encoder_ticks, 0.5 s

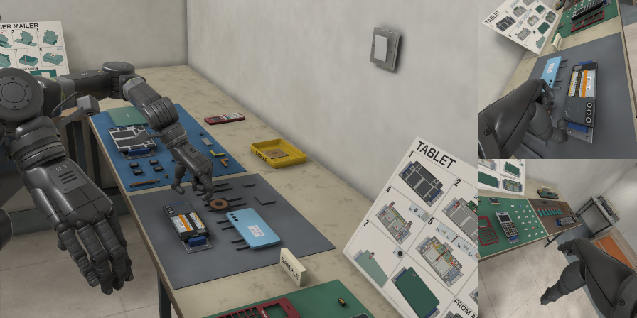R joints 111 66 -71 119 -105 110 -106, 431 -324 253, 0 0 -100, 88 -48 0, 96, tips 15 -12 123, 21 106 124, 4 106 125, -13 107 122, -28 104 102. L joints 87 69 -86 124 64 -57 40, 451 223 42, -1 -4 -100, -92 39 -1, 32, tips 16 -14 108, 16 -80 109, 6 -43 74, -10 -41 66, -21 -39 60. Torso joints 232. Base. Camera 675 -837 647, -10 90 -42, 99 11 2
3315,2794,1244,3407,850,3294,839,96,15,-12,123,21,106,124,4,106,125,-13,107,122,-28,104,102,3041,2833,1066,3462,2777,1405,2504,32,16,-14,108,16,-80,109,6,-43,74,-10,-41,66,-21,-39,60,232,0,0,2048

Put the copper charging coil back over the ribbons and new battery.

3318,2793,1246,3406,851,3297,838,96,15,-12,123,21,106,124,4,106,125,-13,107,122,-28,104,102,3043,2714,1059,3386,2589,1125,2977,32,15,-15,108,15,-80,109,6,-43,74,-10,-41,66,-21,-39,60,231,0,0,2048
